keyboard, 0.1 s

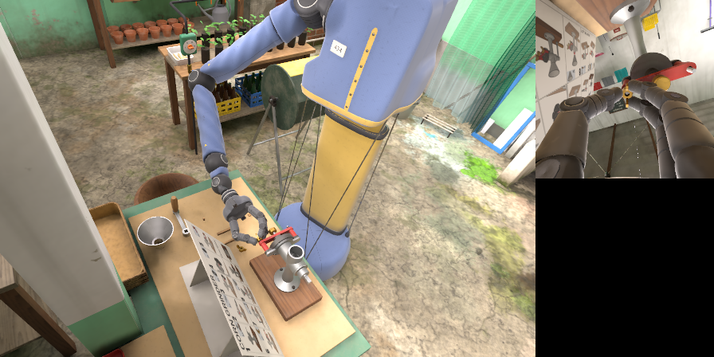R 50 924 622, 52 -1 -86, 78 -40 47, 7, tips 0 -15 176, 15 13 178, -15 16 178. Base. Camera 1964, 7 72 69, 100 -9 0

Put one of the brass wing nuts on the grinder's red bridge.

> i6 l10 x7
